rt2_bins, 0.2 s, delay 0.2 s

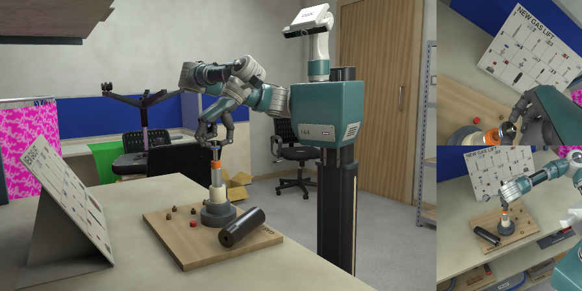R 530 -42 220, 1 0 -100, 87 -50 1, 11, tips 17 29 107, 18 64 108, 6 45 65, -10 42 57, -21 42 52. Camera 1146 587 384, -70 -70 -17, -70 71 -5

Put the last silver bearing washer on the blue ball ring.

0 128 128 127 128 128 128 226 128 125 129 127 132 129 128 128 128 128 128 128 128 128 128
